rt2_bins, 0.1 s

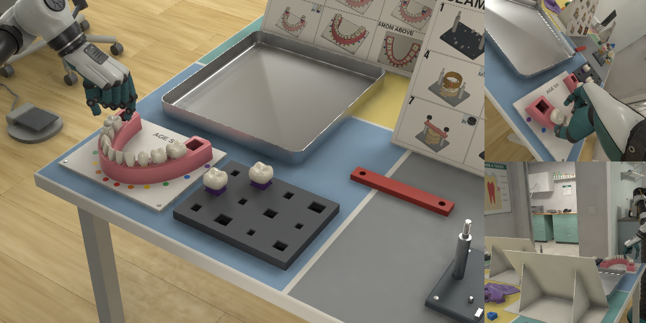R 586 -251 78, -7 0 -100, 11 -99 -1, 29, tips 15 16 124, 15 77 126, 7 44 73, -10 39 64, -22 39 57. Base. Camera -440 -964 884, 73 32 -60, 39 -92 -2

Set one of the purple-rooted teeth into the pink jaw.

0 127 117 132 126 131 141 177 128 128 128 128 128 128 128 128 128 128 129 129 128 128 128 128 128 128
